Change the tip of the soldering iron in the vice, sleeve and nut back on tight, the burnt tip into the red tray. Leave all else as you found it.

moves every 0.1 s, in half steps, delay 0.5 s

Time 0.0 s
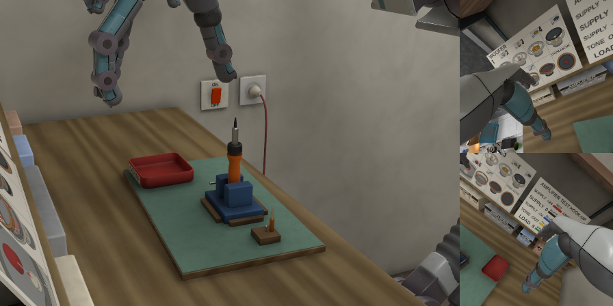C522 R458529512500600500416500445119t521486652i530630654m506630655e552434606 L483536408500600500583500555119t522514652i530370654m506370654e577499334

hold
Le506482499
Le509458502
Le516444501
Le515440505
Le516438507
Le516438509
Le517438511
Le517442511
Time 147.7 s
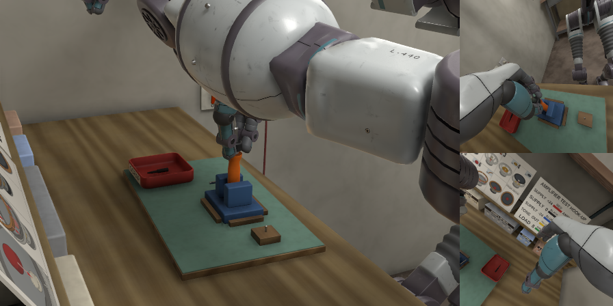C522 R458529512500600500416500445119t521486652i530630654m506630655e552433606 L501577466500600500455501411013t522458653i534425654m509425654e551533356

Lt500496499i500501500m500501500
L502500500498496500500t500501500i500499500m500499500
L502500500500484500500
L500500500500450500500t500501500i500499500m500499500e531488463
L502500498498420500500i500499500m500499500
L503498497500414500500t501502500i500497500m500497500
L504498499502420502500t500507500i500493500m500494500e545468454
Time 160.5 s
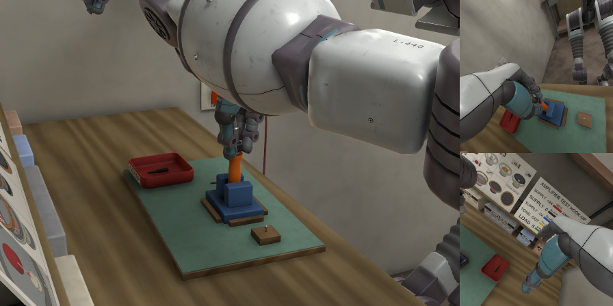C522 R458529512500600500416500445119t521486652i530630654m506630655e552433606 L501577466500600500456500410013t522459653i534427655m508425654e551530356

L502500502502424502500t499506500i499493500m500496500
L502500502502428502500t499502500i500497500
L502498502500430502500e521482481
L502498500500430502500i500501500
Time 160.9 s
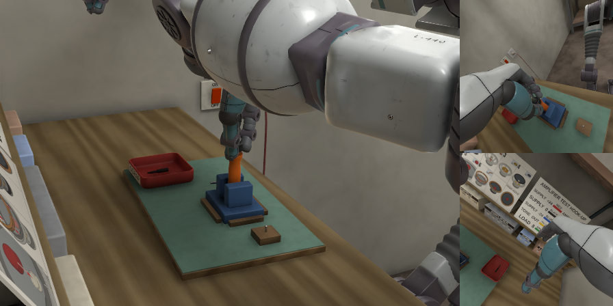C522 R458529512500600499416500445119t521486652i530630654m506630655e552433606 L501577466500600499481499402017t522461653i535424655m509423654e555528350

L502500500500430502500
L502500502500430500500
L501500504500426500500
L500500502498418500500e460510535
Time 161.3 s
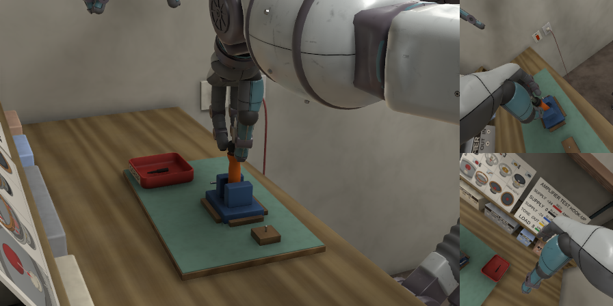C522 R458529512500600499416500445119t521486652i530630654m506630655e552434606 L501577466501600499532499405030t521467653i534416654m509417654e563520343

L500500502496412501500
L498500502496406501500e430506572
L498500502496406501500
L500498502497436503500
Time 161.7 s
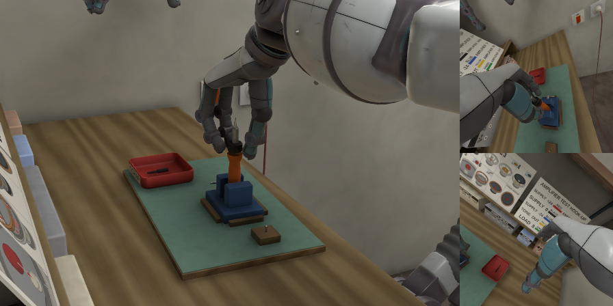C522 R458529512500600500416500445119t521486652i530630654m506630655e552433606 L502577466501600500579499438029t521467653i534417654m509417654e563520342

L500498502
hold
L502500498498500498500
hold
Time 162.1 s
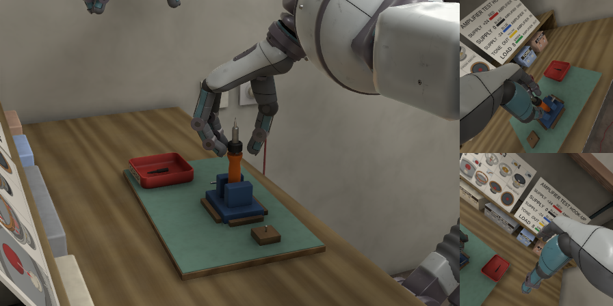C522 R458529512500600500416500445119t521486652i530630654m506630655e552433606 L502577467501600501600499498029t521467653i534417654m509417654e553523352

hold
hold
hold
L500502500t500497500i500503500m501502500
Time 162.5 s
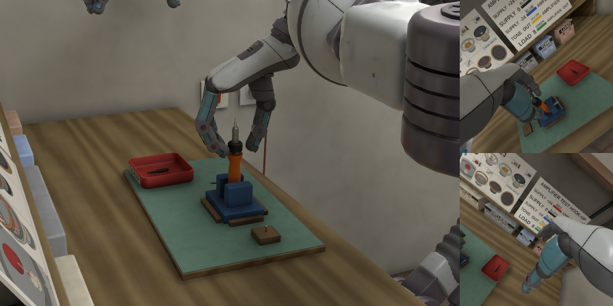C522 R458529512500600500416500445119t521486652i530630654m506630655e552434606 L502577467500600501597500526029t521467653i534417654m509417654e547524360

L500502500500502500500t500495500i500504500m501504500
L500500500500504500500i500505500m500504500
L500500500500506500500t500496500i500505500m500505500
L500500500500510500500t500496500i500505500m500505500e506490491
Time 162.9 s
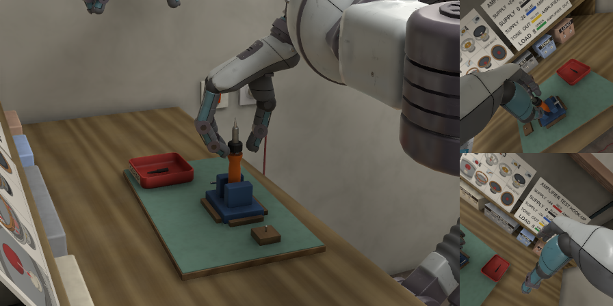C522 R458529512500600500416500445119t521486652i530630654m506630655e552434606 L502577467500600500597500526029t521467653i534417654m509417654e546524360

L500500500500518500500t500496500i500505500m500505500
L500500500500550500500t500496500i499500500m500499500
L502500498502580500500t500498499i499502499m500501499e561490434
L501500496502592500500t501493498i499503499m500504498
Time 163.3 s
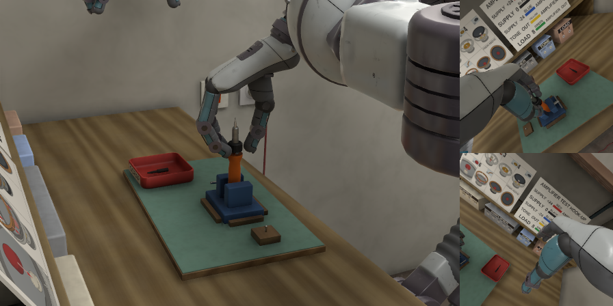C522 R458529512500600500416500445119t521486652i530630654m506630655e552434606 L502577467500600500597500524020t521462653i534422655m509421654e547524360

L500500498502592500500t501489496i499506498m499507497e559488440
L500500498504584499500i499507498e546482457
L500500498504576499500e531466473
L498500498504572499500m500506498
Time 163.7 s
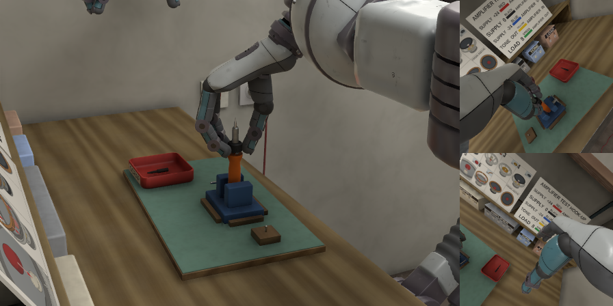C522 R458529512500600499416500445119t521486652i530630654m506630655e552434606 L502577467501600499600499498015t521460653i533425655m509423655e550523355

L498500498504570499500
L498500498504568499500
L498500500502568500500
L498500500500572498500
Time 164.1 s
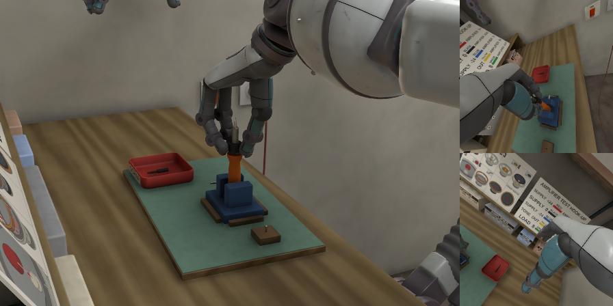C522 R458529512500600499416500445119t521486652i530630654m506630655e552434606 L502577466500600498578499438013t522458652i533425654m508424654e562519343

L498500500500574498500e464534534
L498500500500580498500
L496500501500590498500
L498500502500576498500t500495499i500502499m500503499e451524556
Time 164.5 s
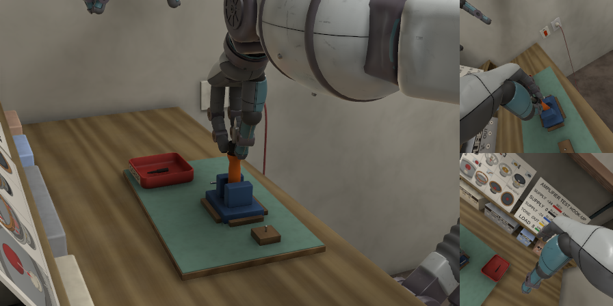C522 R458529512500600500416500445119t521486652i530630654m506630655e552433606 L502577466500600500537500407013t522458652i533426654m508425654e564516342

L498500502500540498500t500501500i500501500m500501500
L500500502498510498500i500499500m500499500
L500500500498494498500t499500500m500498500
L500500500498468498500t499500500i500499500
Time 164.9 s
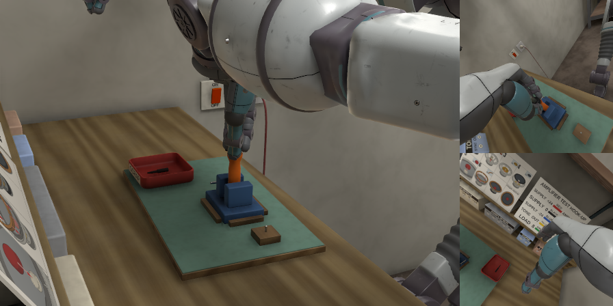C522 R458529512500600500416500445119t521486652i530630654m506630655e552434606 L501577466499600500480500402013t522458652i533426654m508425654e557524348

L500500500500434500500t499501500i500499500m500498500e539476455
L502500500500416500500t500505500i500494500m500495500
L504498499500418502500t500507500i499492500m500495500
L504498499502426502500t500504500m500496500e537452463
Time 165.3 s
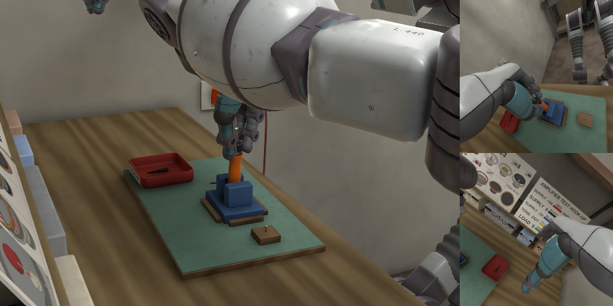C522 R458529512500600500416500445119t521486652i530630654m506630655e552433606 L501577466500600500456500410016t523461653i534425655m509424654e551527355

L502498502502430502500i500497500
L502500500500432502500i501500500e521476483
L502500502500432502500
L502500500500430500500
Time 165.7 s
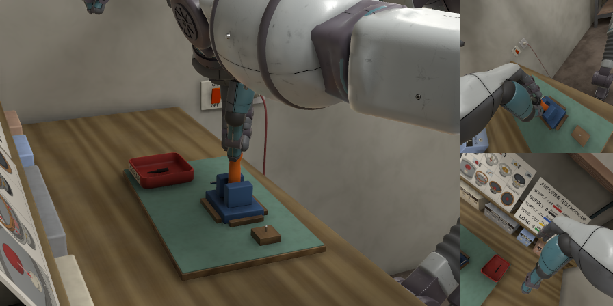C522 R458529512500600499416500445119t521486652i530630654m506630655e552434606 L501577466501600499502499400023t522464653i534421654m509420654e557523348

L500500502500430500500
L500498502500428502500
L500500502498422502500
L500500502498414500500e449510548
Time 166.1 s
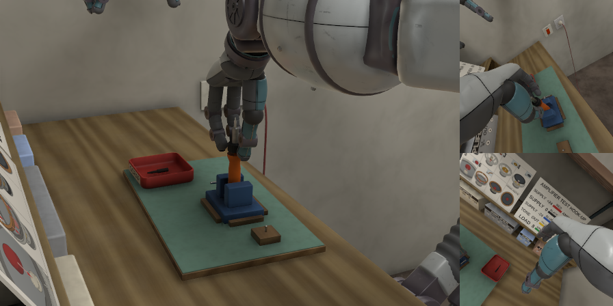C522 R458529512500600499416499445119t521486652i530630654m506630655e552434606 L502577466501600499552499415029t522467653i534417655m509418654e563514342

L500500502498406500500
L498498502496402501500t500501500e424506584
L499498504497426503500t500497500i500504500m500503500
Lt500496500i500505500m500504500
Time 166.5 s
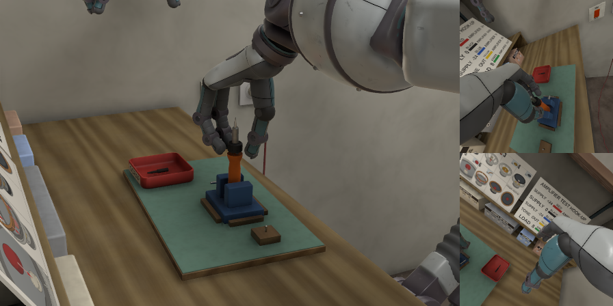C522 R458529512500600500416500445119t521486652i530630654m506630655e552433606 L502577466501600500584499447029t522467653i534417655m509418654e562515343

L500500500496498501500i500505500m501504500
L501498496498510498500t500497500i500505500m501504500
L502500498498536498500t499497500i500505500m500504500e525490466
L500502500500572500500t499497500i500502500m500505500
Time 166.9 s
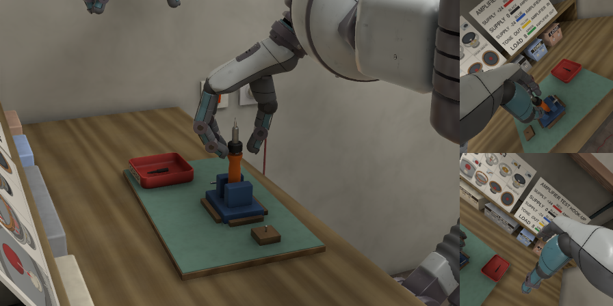C522 R458529512500600500416500445119t521486652i530630654m506630655e552434606 L502577467501600502598499518029t522467653i534417655m509418654e550518355

L502500498500590500500t500497500i499499500m500499500e565488431
L502500498502592500500t500501500i499501500m500501500
L500500498504586499500t500497499i499504499m500503499e553488450
L500500498504578499500t501492498i499507498m500506498e539470463
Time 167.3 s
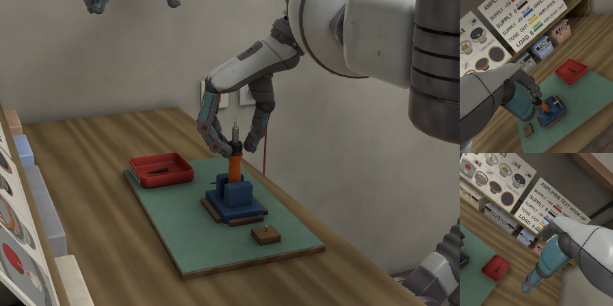C522 R458529512500600500416500445119t521486652i530630654m506630655e552434606 L502577467500600500598499522020t522463653i534423655m509422654e547518359

L500500498504572499500t501488497i499508498m499507498e524462480
L500500500504568499500t501490497i499507498
L500500498504566499500
L498500498502564500500
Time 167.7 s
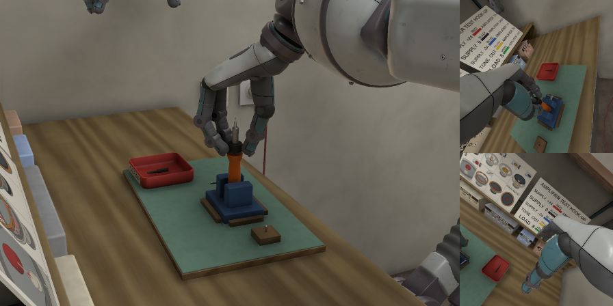C522 R458529512500600499416499445119t521486652i530630654m506630655e552434606 L502577466501600498593499464017t522460653i534424655m509423655e558515347

L498500500502564500500e486550511
L498500500500568500500
L498500500500572498500
L498500500500582498500
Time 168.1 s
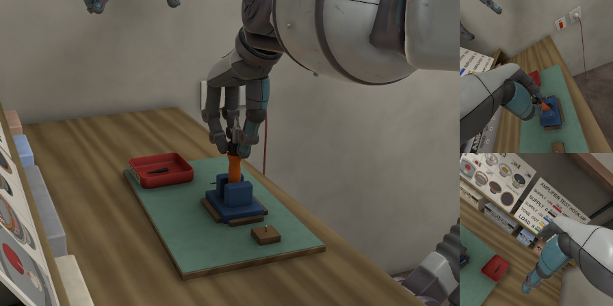C522 R458529512500600500416499445119t521486652i530630654m506630655e552433606 L502577466500600499556499417013t522459653i534427655m508425655e563509342

L498502500500592498500t500490497i499505498m500504498e445536559
L498500500500572500500t500495499i500502499m500502499
L498500500498536498500t500501500i500499500m500500501
L500500500496506499500m500499500
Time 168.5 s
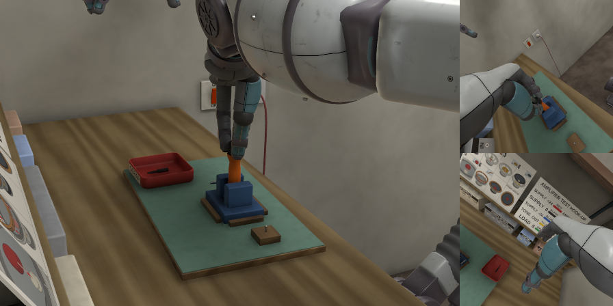C522 R458529512500600500416500445119t521486652i530630654m506630655e552434606 L501577466500600500510500400013t522459652i534427655m508426654e561518344

L500500500498492500500t500501500m500499500
L500500500498464500500i500499500m500498500
L502500500498430500500t500501500i500498500m500498500e543476452
L502500498500416500500t500505500i500493500m500494500e551460444
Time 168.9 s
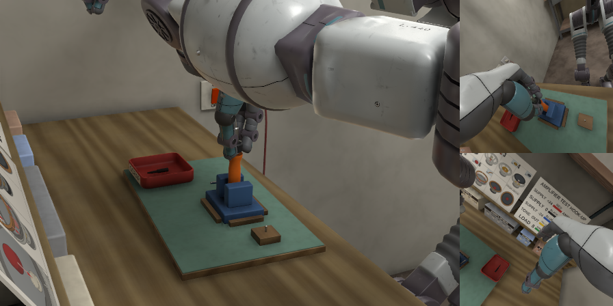C522 R458529512500600500416500445119t521486652i530630654m506630655e552433606 L501577466500600501456501410014t522460653i534426654m508426654e552526354

L504500499502420502500t499507500i500491500m500493500
L502500500500426502500t499505500i500494500m501495500
L502498502500430502500t499501500i500498500e526446476
L502498502502434502500e519470484
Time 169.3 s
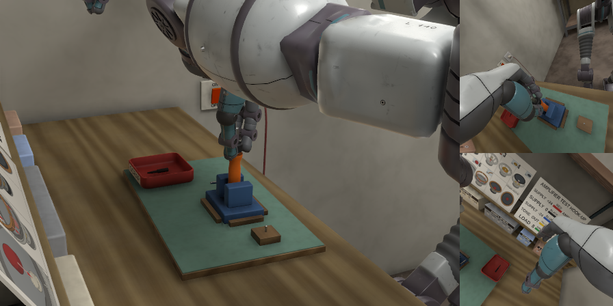C522 R458529512500600500416500445119t521486652i530630654m506630655e552434606 L501577466501600499473499404017t522462653i534425655m508424655e552525353

L502500502502436502500
L502500500500434500500
L502500500498432500500
L500500502498430502500
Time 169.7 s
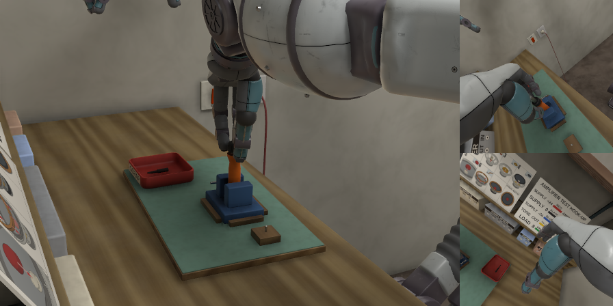C522 R458529512500600500416500445119t521486652i530630654m506630655e552434606 L501577466501600499531499405030t522468653i534416655m509417655e561516344

L500500502498424502500
L500500502498416500500
L498500502498408500500e438510562
L499502504498402500500
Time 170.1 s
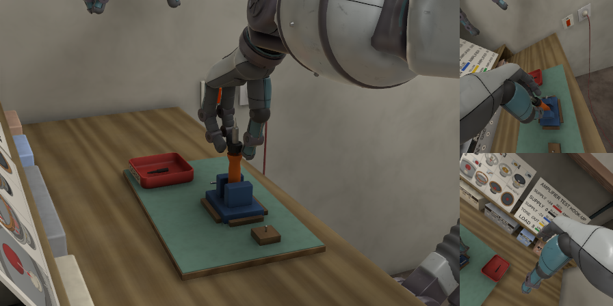C522 R458529512500600500416500445119t521486652i530630654m506630655e552434606 L502577466501600500572499431030t521467653i534417655m509417655e563511342

L501500504496422501500e436506575
L500500502494462501500
hold
hold
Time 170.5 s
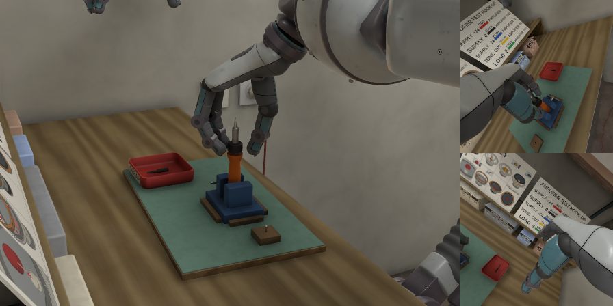C522 R458529512500600500416500445119t521486652i530630654m506630655e552434606 L502577466501600501597499474030t521467653i534417655m509417655e557515347

L502500498498500500500
hold
hold
L498502500500502500500t500497500i500503500m500504500
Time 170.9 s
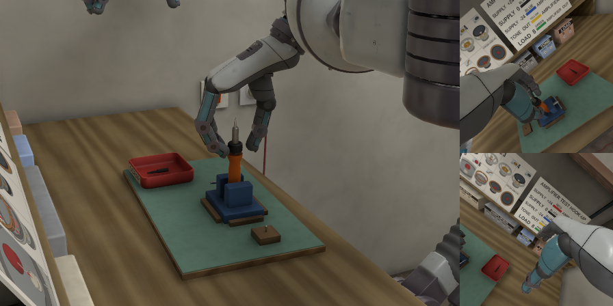C522 R458529512500600500416500445119t521486652i530630654m506630655e552433606 L502577467500600501596499527030t521467653i534417655m509417655e546516360

L498502500500504500500t500496500i500505500m500505500
Lt500496500i500505500m500505500
L500500500500504500500t500497500i500505500m500505500
L500500500500510500500t500497500i500505500m500505500
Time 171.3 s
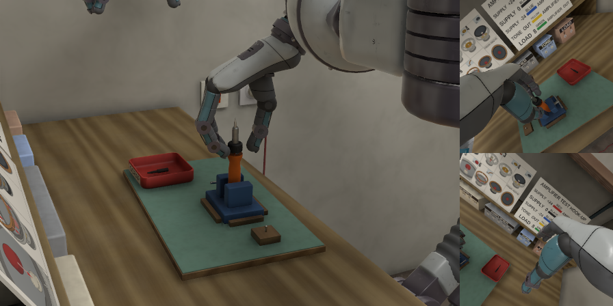C522 R458529512500600500416500445119t521486652i530630654m506630655e552433606 L502577467500600500596500527030t521467653i534417655m509417655e546516360

L502500500500520500500t500497501i500505500m500501500
L502500500502550500500t500497500i500505500e538492457
L502500500502580500500t500499500i500501500
L502500498502590500500t500496499i499502499m500505499e565490433
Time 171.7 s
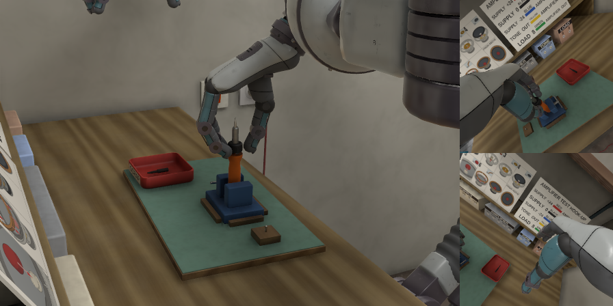C522 R458529512500600500416500445119t521486652i530630654m506630655e552433606 L502577467500600500597500525021t521463653i534422655m509422655e546516360

L502500498502588500500t501491497i499504498m500507497
L500500498504582499500t501488497i499507498m499509497
L500500498504572499500t501489497i499507498e533466471
L500500498504566499500
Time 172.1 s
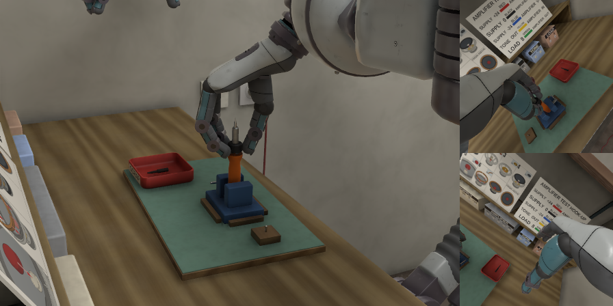C522 R458529512500600499416500445119t521486652i530630654m506630655e552434606 L502577467500600499600500498015t521461653i534427655m509423655e550515355

L500500500502566500500m500507497
L498500498502564500500
L498500498502562498500
L498500500502566498500e483556514
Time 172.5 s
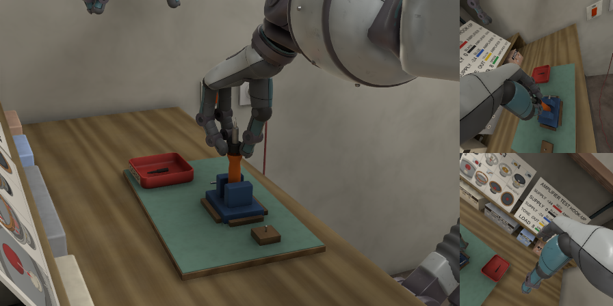C522 R458529512500600500416500445119t521486652i530630654m506630655e552433606 L502577466500600498583499444013t522459653i534427654m509425655e561512344

L498500500500570498500
L498500500500574500500
L498500500500584500500
L498500500500588498500t500491497i499504498m500505498e444532561
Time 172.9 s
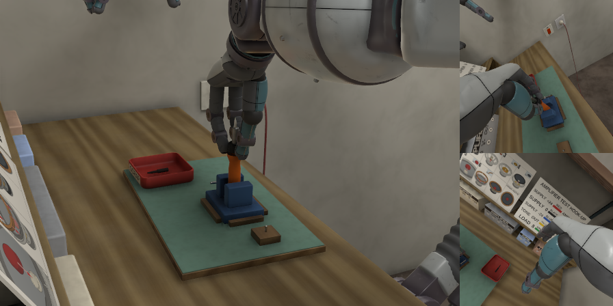C522 R458529512500600500416500445119t521486652i530630654m506630655e552434606 L502577466500600499542500409013t522459653i534427655m509425655e563508342

L498500500498562498500t500497499i500502499m500502499
L498500502498526498500t500501500i500499500m500499500
L500500500498500500500
L500500500498486500500t499500500i500499500m500499500
